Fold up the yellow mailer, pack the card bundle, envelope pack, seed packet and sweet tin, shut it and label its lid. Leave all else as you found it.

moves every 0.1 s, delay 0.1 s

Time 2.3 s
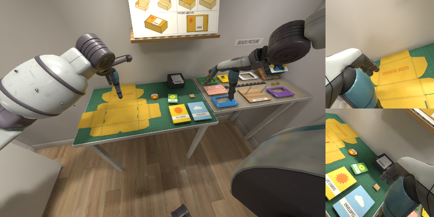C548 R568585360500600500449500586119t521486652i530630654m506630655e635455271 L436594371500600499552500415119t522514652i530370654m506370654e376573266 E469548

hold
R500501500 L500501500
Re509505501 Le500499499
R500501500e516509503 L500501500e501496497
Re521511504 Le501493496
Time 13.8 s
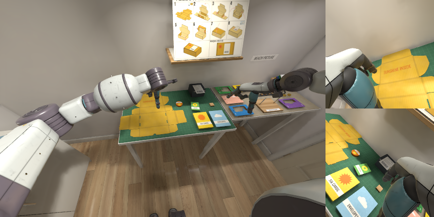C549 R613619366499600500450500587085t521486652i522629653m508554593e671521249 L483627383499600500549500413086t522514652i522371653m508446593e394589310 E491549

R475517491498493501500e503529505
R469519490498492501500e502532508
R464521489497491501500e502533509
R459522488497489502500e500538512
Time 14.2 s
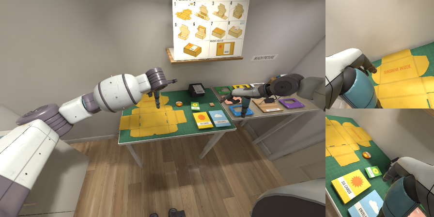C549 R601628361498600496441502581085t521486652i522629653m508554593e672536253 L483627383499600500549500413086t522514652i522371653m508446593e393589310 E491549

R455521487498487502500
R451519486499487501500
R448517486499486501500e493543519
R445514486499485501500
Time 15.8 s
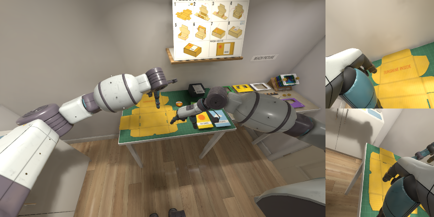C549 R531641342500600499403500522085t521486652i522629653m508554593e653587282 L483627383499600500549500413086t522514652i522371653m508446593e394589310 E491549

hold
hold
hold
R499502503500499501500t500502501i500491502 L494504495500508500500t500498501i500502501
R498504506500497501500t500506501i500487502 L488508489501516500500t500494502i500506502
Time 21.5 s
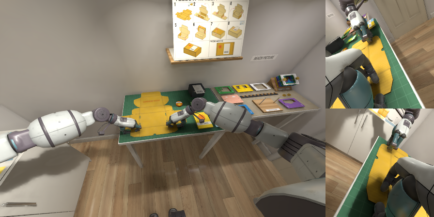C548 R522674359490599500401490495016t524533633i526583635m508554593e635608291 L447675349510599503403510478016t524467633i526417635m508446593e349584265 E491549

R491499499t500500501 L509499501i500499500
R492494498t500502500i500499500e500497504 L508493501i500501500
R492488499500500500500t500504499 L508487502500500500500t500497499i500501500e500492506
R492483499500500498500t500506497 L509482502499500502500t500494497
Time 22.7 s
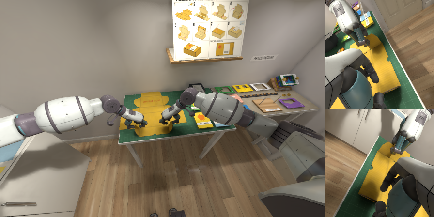C548 R512661358510599501401510495011t524538629i525583636m508554593e626605305 L458661351489599497403489477011t524463629i526417635m508446593e355575281 E491549

R483501499500500496500t500500502 L517500503499500503500t500500502
R484502498t499498503 L516501502t500502504
R487502498t499495504 L513502502t500504505
Rt499495504 Lt500505505
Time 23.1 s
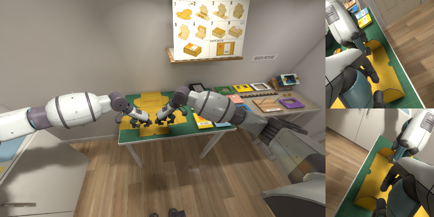C549 R506660356515599501401515495009t525540630i525583636m508554593e621606308 L464661351485599497404485478010t525461630i526417635m508446593e359574286 E491549

Rt499494503 L502502500t499506504i500499500
R499502500t499493503i500502500 Lt499506504
Rt499493503i500503500 Lt499507504
R500503501t500494503 L500504500i500497501
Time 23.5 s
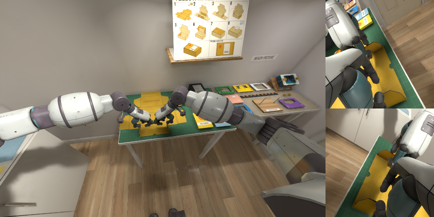C548 R504660357515599501401515495012t524536632i526582635m508554593e620607308 L465660352485599497404485478011t524463632i526418635m508446593e359574287 E491549

R507503502500500501500t500495503i500504500 L493504499500500499500t500507504i500496501
R517503503499500503500t500495503 L483504498500500497500t500507503
R524506504499500506500i500501500 L476507497501500494500
R525509504499500508500i500499500 L475510497502500492500i499501500
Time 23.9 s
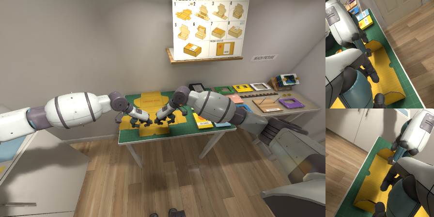C548 R507659357513599501401513495017t524533633i526585635m508554593e623606307 L462660351487599497403487478016t524467633i526415636m508446593e357574284 E491549

R522508503499499508500 L477509497501500491500
R519504504499499508500 L481504498501500492500t501501502
R515490508499500508500t501501501 L484490503501500493500t501499500i500501499
R514478513499500507500t501503499 L485477509501500494500t500496498e491490488
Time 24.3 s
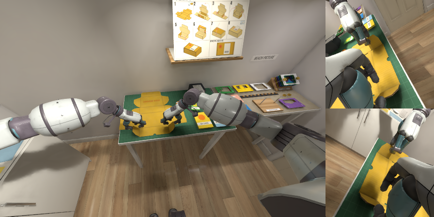C549 R516661358502600500400502494020t524529635i526584635m508554593e632604298 L454662349498600500403498477021t524472636i525416636m508446593e350576273 E491549

R517483523500500505500t500503498 L477483518501501495500e495493493
R524499534499499503500 L468499528501501496500t500497498e499501497
R526512540499497502500t500501499 L463512531500502497500
R525515540499496502500 L464515532500504498500
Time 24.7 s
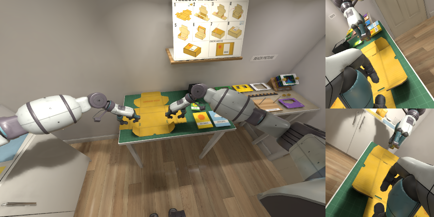C548 R525656370493600500400493493017t524532634i526584635m508554593e633602299 L442656359506600502403507479016t524468634i526417635m508446593e348575270 E491549

R525518536500494502500 L466518528500507498500
R524518533500492501500 L468519526500508499500
R523518532500491501500 L468519525500508499500
R521518531500492501500e480500518 L470518524500508499500e516509519
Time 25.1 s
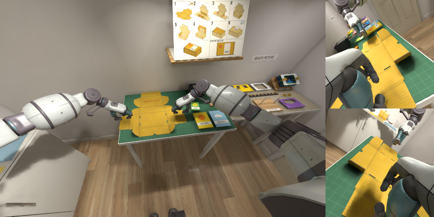C549 R534662383490600498402490485016t524532633i526584635m508554593e629603302 L429662369510600501401510487016t524467633i526417635m508446593e352580273 E491549

R515514520500495500500 L480514516500505500500
R506505508
hold
hold
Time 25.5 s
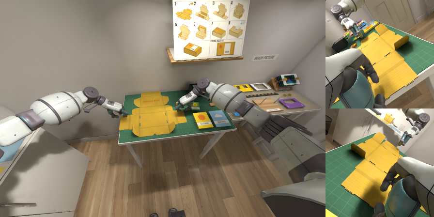C549 R540667392489599497403488478016t524532633i526584635m508554593e623604307 L421668376511599500401511495016t524467633i526417635m508446593e357583277 E491549

hold
hold
R500502501 L500502501
R500502501 L500502501
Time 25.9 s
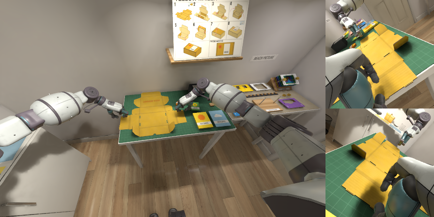C549 R540667392489599498403489478016t524532633i526584635m508554593e623604308 L421667376510599501401510495016t524467633i526417635m508446593e356583278 E491549

hold
hold
hold
hold
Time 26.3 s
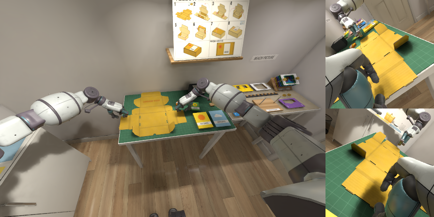C549 R540667392489599498403489478016t524532633i526584635m508554593e623604308 L421668376510599501401510495016t524467633i526417635m508446593e356583278 E491549

R500512500 L500512500
R500522499 L500522500500501500500
R500523498 L501523499
R499512500 L502511501
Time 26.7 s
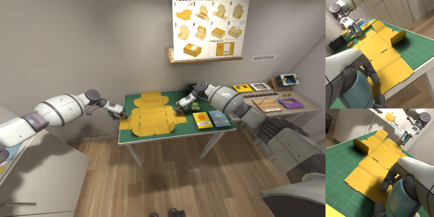C549 R540673392489599497403489478016t524532633i526584635m508554593e622606307 L421674376511599500401511495016t524467633i526417635m508446593e358586279 E491549

R497506500 L503505501
R494506499 L506505500i500499501
R492505499 L507504501i499498502
R491503499i499501501 L508501501i499496503
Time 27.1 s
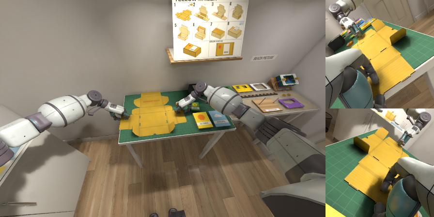C548 R539674393490599498403490478017t525532633i526583635m508554593e620607308 L422675377511599501401511495016t524469633i526419633m508446593e359587280 E491549

R491498499t499502501 L508495501t500498500
R491492498 L507490501i499496503e497493502
R492492499t498505499 L506491501i500499501
Rt498507497 Lt499495497i500501499
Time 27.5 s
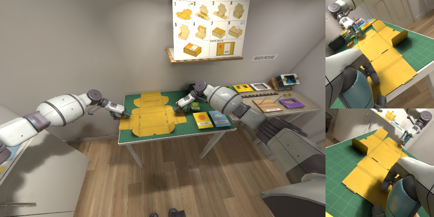C549 R538672391490600498403490478021t525527637i525584635m508554593e621606307 L423672376510599500401510495020t525471636i525415636m508446593e359586279 E491549

Rt498509496
Rt498510495 Lt498493496
Rt498512494 Lt499492496
R494496499500500500500t499512494 L506496501500500500500t499491496
